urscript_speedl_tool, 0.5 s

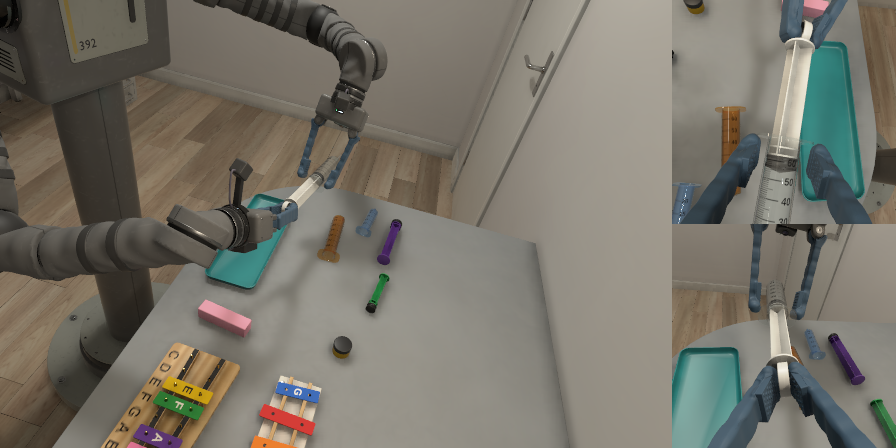R -3 544 664, 50 38 78, 86 -35 -38, 8. L 51 540 790, -24 86 -45, -92 -5 39, 46. Camera 688, 11 64 76, 99 -17 0

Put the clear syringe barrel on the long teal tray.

speedl(in_tool([0.001, 0.000, 0.003, 0.00, 0.00, 0.00]), a=5) # right
rq_move(254) # right
speedl(in_tool([-0.001, -0.002, 0.003, -0.01, 0.00, 0.03]), a=5) # left
rq_move(200) # left
